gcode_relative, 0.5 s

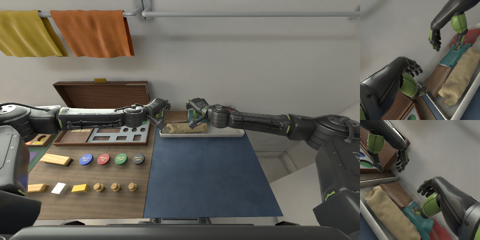R 557 -59 933, 41 17 -90, 80 40 44, 42, tips 15 18 124, 21 75 125, 4 75 125, -13 76 122, -27 78 109. L 554 80 932, 40 -17 -90, -79 44 -43, 42, tips 15 -19 124, 21 -75 125, 4 -75 125, -13 -76 121, -27 -78 110. Base. Head 0 49. Camera 103 0 1390, 66 0 -75, 0 -100 0

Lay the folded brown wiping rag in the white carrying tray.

T1 G91 G1 X-28.6 Y-23.4 Z25.3 A0.0 B1.1 C-0.4 S59.0
T1 M100 (thumb) -0.3 -6.3 0.0
T1 M100 (index) 0.0 6.7 0.0
T1 M100 (middle) 0.0 6.8 0.1
T1 M100 (ring) 0.0 6.7 0.0
T1 M100 (little) 0.0 6.7 0.1
T2 G91 G1 X-26.6 Y12.9 Z24.4 A-0.1 B1.1 C0.5 S59.1
T2 M100 (thumb) -0.2 6.6 0.0
T2 M100 (index) 0.0 -6.6 0.0
T2 M100 (middle) -0.1 -6.7 0.1
T2 M100 (ring) 0.0 -6.9 0.0
T2 M100 (little) 0.0 -6.4 0.1
